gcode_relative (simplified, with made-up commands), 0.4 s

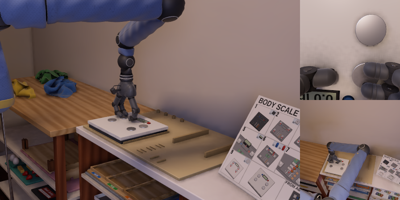R 715 9 44, 1 -1 -100, -1 100 -1, 34, tips 0 -30 159, 15 26 156, -15 26 156. Base. Camera -241 -1405 588, 59 77 -26, 80 -61 2

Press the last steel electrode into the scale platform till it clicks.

G91 G1 X0.3 Y-0.1 Z17.2 A0.0 B0.0 C0.0 S42.1
M100 (thumb) 0.0 -1.6 -0.2
M100 (index) 0.0 5.3 2.3
M100 (middle) 0.0 5.2 2.5
